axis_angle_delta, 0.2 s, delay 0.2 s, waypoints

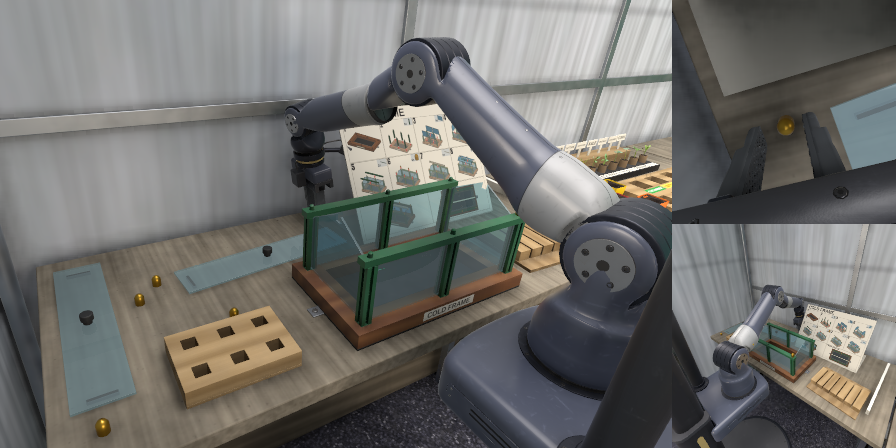R 685 71 38, 0 -17 -99, -100 1 0, 34. Base. Camera -154 569 504, 74 -49 -46, -53 -85 6

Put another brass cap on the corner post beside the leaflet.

position: 0.0 -0.1 -1.7; rotation: 0.10 -0.99 -0.10 0.1
base: 0.0 0.0 0.0
